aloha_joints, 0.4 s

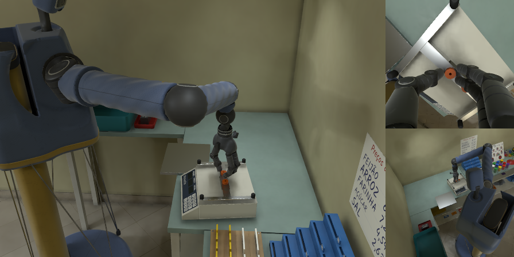R joints 113 68 -128 118 -72 -1 -149, 605 -479 131, 1 0 -100, 29 -96 0, 25, tips 0 -24 177, 15 23 178, -15 23 178. Torso joints 747. Base. Camera -78 -1553 1048, 39 78 -49, 89 -45 -1
[1.980, 1.186, -2.234, 2.062, -1.252, -0.009, -2.607, 0.16, 0.000, -0.024, 0.177, 0.015, 0.023, 0.178, -0.015, 0.023, 0.178, 0.747, 0.000, 0.000, 0.000]

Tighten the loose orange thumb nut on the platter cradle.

[1.996, 1.183, -2.258, 2.062, -1.240, -0.006, -2.849, 0.16, 0.000, -0.024, 0.176, 0.015, 0.024, 0.178, -0.015, 0.023, 0.178, 0.747, 0.000, 0.000, 0.000]
